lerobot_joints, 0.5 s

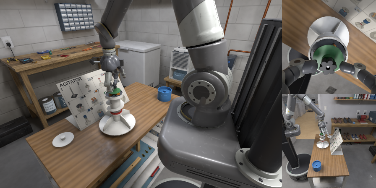R joints 14 16 -8 117 -11 54 38, 487 -169 261, 0 -1 -100, 23 -97 1, 41, tips 0 -34 158, 30 124 157, 0 31 160, -30 124 158. Torso joints 795. Base. Camera 104 422 605, 31 -81 -49, -94 -35 -1
{"j1.pos": 14.0, "j2.pos": 16.4, "j3.pos": -8.4, "j4.pos": 117.5, "j5.pos": -11.3, "j6.pos": 53.7, "j7.pos": 38.5, "grip.pos": 27, "thumb_x.pos": 0.0, "thumb_y.pos": -33.8, "thumb_z.pos": 157.9, "index_x.pos": 30.3, "index_y.pos": 124.4, "index_z.pos": 157.3, "middle_x.pos": 0.0, "middle_y.pos": 30.7, "middle_z.pos": 160.2, "ring_x.pos": -30.3, "ring_y.pos": 123.9, "ring_z.pos": 157.7, "t1.pos": 795.2, "forward.pos": 0.0, "left.pos": 0.0, "turn_left.pos": 0.0}

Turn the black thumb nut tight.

{"j1.pos": 24.8, "j2.pos": 16.2, "j3.pos": 3.6, "j4.pos": 117.5, "j5.pos": -15.3, "j6.pos": 53.9, "j7.pos": -15.8, "grip.pos": 27, "thumb_x.pos": 0.0, "thumb_y.pos": -32.9, "thumb_z.pos": 157.9, "index_x.pos": 30.3, "index_y.pos": 125.1, "index_z.pos": 157.0, "middle_x.pos": 0.0, "middle_y.pos": 30.8, "middle_z.pos": 160.6, "ring_x.pos": -30.3, "ring_y.pos": 124.9, "ring_z.pos": 156.6, "t1.pos": 794.8, "forward.pos": 0.0, "left.pos": 0.0, "turn_left.pos": 0.0}
